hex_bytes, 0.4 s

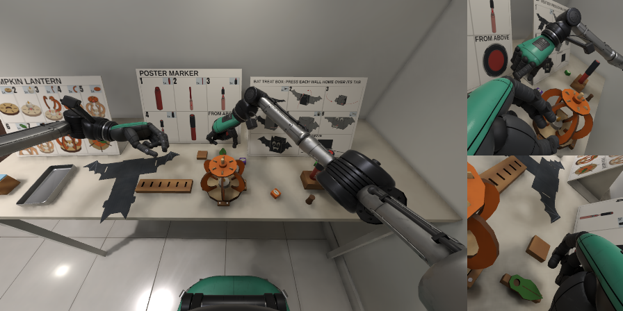R -41 424 446, -4 100 1, -100 -4 1, 41, tips 15 4 124, 16 76 109, 6 44 74, -10 40 66, -22 38 59. L -218 323 318, 70 41 -58, -64 2 -77, 15, tips 15 -32 124, 24 -62 125, 7 -62 125, -10 -40 66, -22 -39 60. Base. Head 0 40. Camera 486, 0 74 68, 100 0 0

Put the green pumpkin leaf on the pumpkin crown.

7FC7F0880800800800C118118C872D8047DC805800800800800800800800800800800800800800800800D8E800800800800800800800800800800800800800800800800800800800800
